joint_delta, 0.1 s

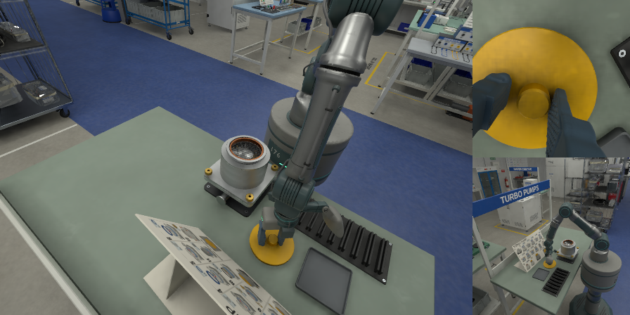R joints -27 44 116 13 22 -35, 438 229 23, -8 6 -100, -76 65 10, 42. Torso joints 241. Base. Camera 783 330 647, -53 -49 -69, -74 67 10

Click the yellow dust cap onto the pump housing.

R500499499498502502460 B500500500
